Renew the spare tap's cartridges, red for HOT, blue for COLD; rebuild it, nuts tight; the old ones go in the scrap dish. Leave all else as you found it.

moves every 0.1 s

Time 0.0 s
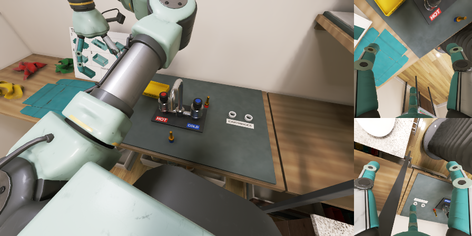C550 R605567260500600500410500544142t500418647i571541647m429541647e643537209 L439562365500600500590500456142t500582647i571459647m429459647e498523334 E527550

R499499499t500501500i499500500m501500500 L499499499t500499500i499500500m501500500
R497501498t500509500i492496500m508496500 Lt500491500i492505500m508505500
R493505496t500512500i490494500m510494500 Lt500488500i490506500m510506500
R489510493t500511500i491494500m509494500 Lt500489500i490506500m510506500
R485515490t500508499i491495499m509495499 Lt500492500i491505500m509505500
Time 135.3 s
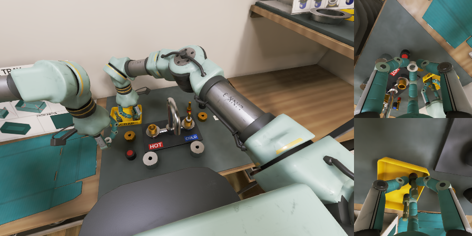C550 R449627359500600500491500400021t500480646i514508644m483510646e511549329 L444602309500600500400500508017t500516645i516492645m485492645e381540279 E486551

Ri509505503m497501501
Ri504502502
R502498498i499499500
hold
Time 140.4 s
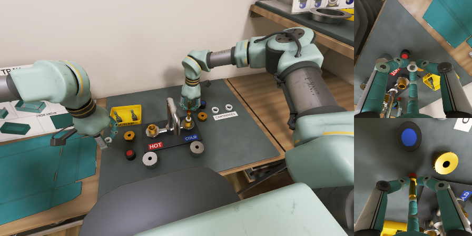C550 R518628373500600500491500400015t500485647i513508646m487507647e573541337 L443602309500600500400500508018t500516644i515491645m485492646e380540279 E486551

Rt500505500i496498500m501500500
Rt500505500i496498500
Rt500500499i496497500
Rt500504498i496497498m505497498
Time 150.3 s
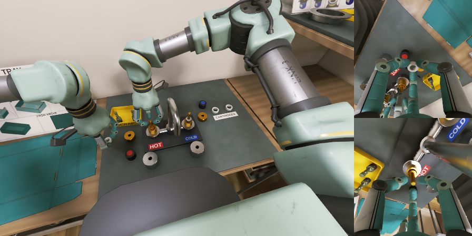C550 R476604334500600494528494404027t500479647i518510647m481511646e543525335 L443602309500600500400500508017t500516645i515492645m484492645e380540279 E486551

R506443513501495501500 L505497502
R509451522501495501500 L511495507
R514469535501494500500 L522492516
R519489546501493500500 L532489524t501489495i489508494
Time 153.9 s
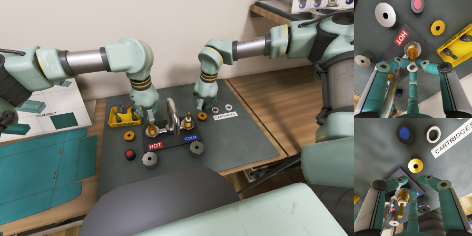C550 R530613359499600500557500418027t500479647i518510647m481511646e590530329 L475602335500600500400500509017t500516644i515492645m485492645e412540303 E486551

L498505496
L498505497
L499505498
L499505499
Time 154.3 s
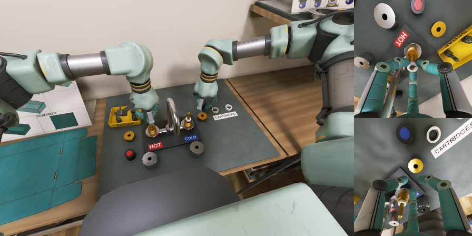C550 R530613359499600500557500418027t500479647i518510647m481511646e590530329 L475604334500600500400500509017t500516644i515492645m485492645e412541303 E486551

L499504499
L499503499
L499502498t501490495i487508493m511509494
L499501498
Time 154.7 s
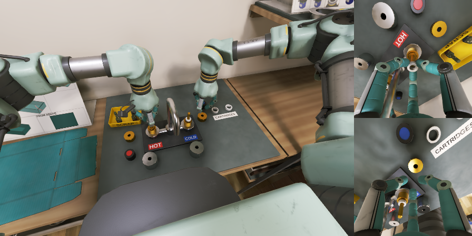C550 R530613359499600500557500418027t500479647i518510647m481511646e590530329 L475606334500600500400500509017t500516644i515492645m485492645e412543303 E486551

L499501498
hold
L499501499
L499501499
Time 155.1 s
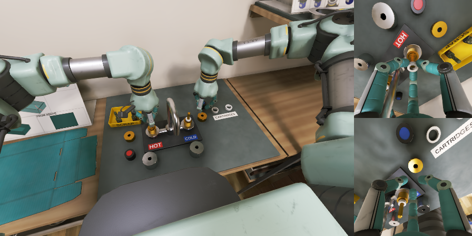C550 R530613359499600500557500418027t500479647i518510647m481511646e590530329 L475606334500600500400500509017t500516644i515492645m485492646e412543303 E486551

hold
L500501499
L500501499
L500501499
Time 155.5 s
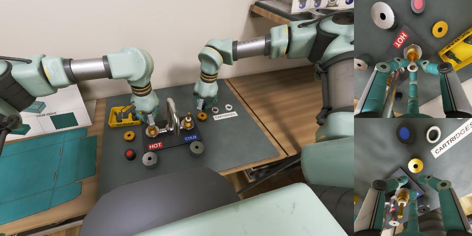C550 R530613359499600500557500418027t500479647i518510647m481511646e590530329 L475607334500600500400500509017t500516644i515492645m485492646e412544303 E486551

L499501499
L499501499
L499502499
L499504499
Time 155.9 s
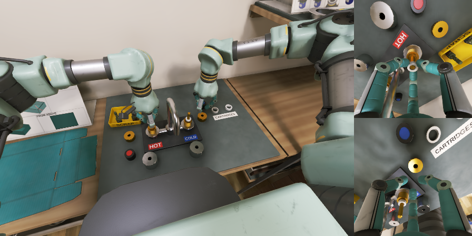C550 R530613359499600500557500418027t500479647i518510647m481511646e590530330 L475608334500600500400500509017t500516644i515492645m485492646e412544303 E486551

L499505499
L500506499
L500506499
L500506499
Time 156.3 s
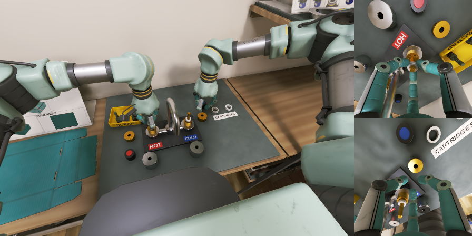C550 R530613359499600500557500418027t500479647i518510647m481511646e590530329 L475610334500600500400500509017t500516645i515492645m485492646e412546303 E486551

L500506499
L500505499
L500505499
L499506499
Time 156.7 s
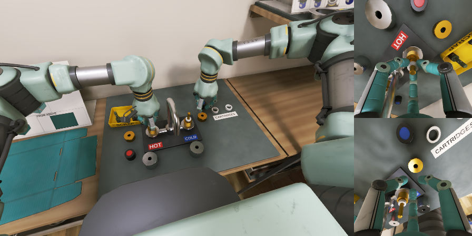C550 R530613359499600500557500418027t500479647i518510647m481511646e590530330 L475612334500600500400500509017t500516645i515492645m485492645e412548304 E486551

L499506499
L499506499
L500506499
L500506499
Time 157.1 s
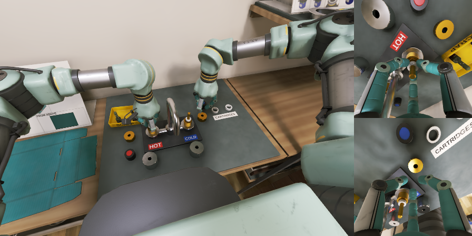C550 R530613359499600500557500418027t500479647i518510647m481511646e590530329 L475615334500600500400500509017t500516645i515492645m485492645e412549304 E486551

L500506499t501490495m511507494
L499505499
L499505499
hold
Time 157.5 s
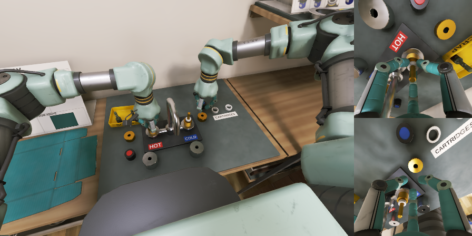C550 R530613359499600500557500418027t500479647i518510647m481511646e590530330 L475616334500600500400500509017t500516645i515492645m485492645e412551304 E486551

L499499499
hold
hold
hold
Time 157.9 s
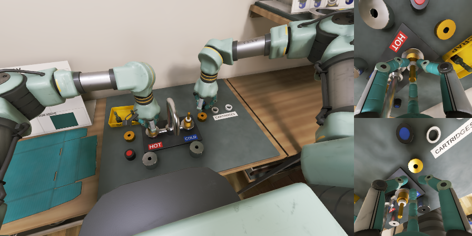C550 R530613359499600500557500418027t500479647i518510647m481511646e590530330 L475616334500600500400500509017t500517645i515492645m485492645e412551304 E486551

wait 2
Rt500493500i507504500m494504500 Lt501494497i493505496m506504497
Rt500486500i512507500m488507500 Lt500499500i499501500m501500500
Lt500501500i501499500m499499500
Lt500503500i502499500m498499500
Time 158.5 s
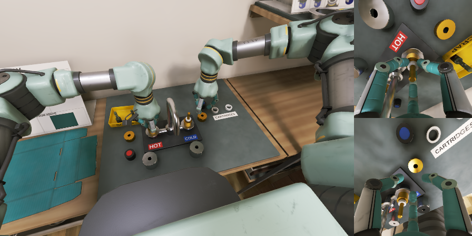C550 R530613359499600500557500418048t500467647i527516647m472516646e590530330 L475616334500600500400500509020t500518645i516492646m484491646e412551304 E486551

L500499498t500504500i503498500m497499500
Lt500508500i507496500m492496500
Lt500513501i515491501m484491501
Lt500512501i513492501m487492501
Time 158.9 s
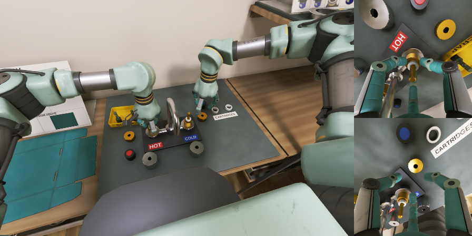C550 R530613359499600500557500418054t500465647i530517647m470518646e590530329 L475616334500600500400500509037t500527645i523488646m477488646e412551304 E486551

Lt500508501i507495501m492495501
Lm498498500
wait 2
L499494499
R500501499 L499486499500499500500
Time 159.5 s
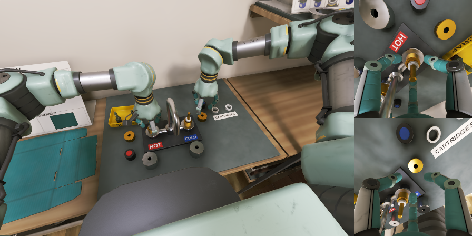C550 R530613359499600500557500418054t500465647i530517647m470518646e590530329 L475616334500600500400500509054t500534646i531483647m470483646e412550304 E486551

R501503500 L499475499500498500500
R502506501 L499464499500496500500
R503507502 L497462498500494500500
R504510502 L493469498500494500500
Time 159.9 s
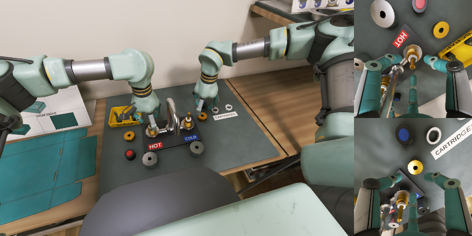C550 R531615360499600500557500418054t500465647i530517647m470518646e590531330 L475607334500600500400500505054t500534646i530483647m470483646e412542303 E486551

R504512502 L484484497500493500500
R504514503 L472502497500491500500
R504514503 L461519496500488500500
R504514503 L453532495500486500500
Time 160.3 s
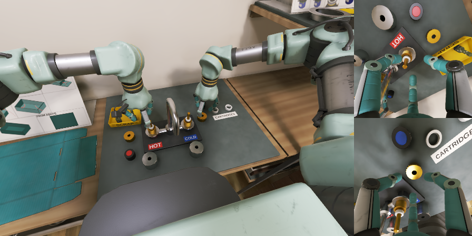C550 R532620361499600500557500418054t500465647i530517647m470518646e590534330 L467605334500600500400500495054t500534646i530483647m470483646e405540300 E486551

R503513501 L451540495500485500500
R502511500 L454543495500486500500
R502508500e498506502 L462541496500488500500e474535483
R501506499 L473535496500492500500
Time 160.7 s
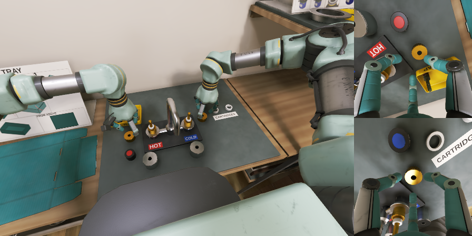C550 R534624362499600500557500418054t500465647i530517647m470518646e591537331 L452619332500600500402500479054t500534646i530483647m470483646e395550293 E486551

R501503499 L485524497500495500500
R500501499 L493512498
hold
hold
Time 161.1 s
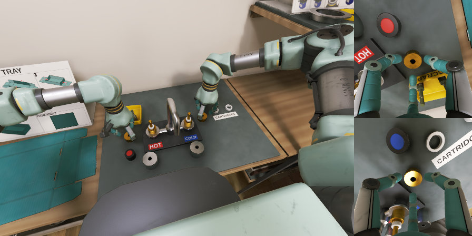C550 R534625362499600500557500418054t500465647i530517647m470518646e591538331 L448626332500600500403500474054t500534646i530483647m470483646e392555291 E486551

L500499499
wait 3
R500506498 L500506499
R500514498 L501514499
R500521498 L501521499
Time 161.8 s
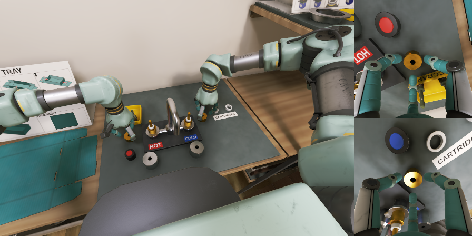C550 R534627362499600500557500418054t500465647i530517647m470518646e590539331 L448627332500600500403500474054t500534646i530483647m470483646e392557291 E486551

R500521498 L500521499
R500514498 L499514499
hold
hold
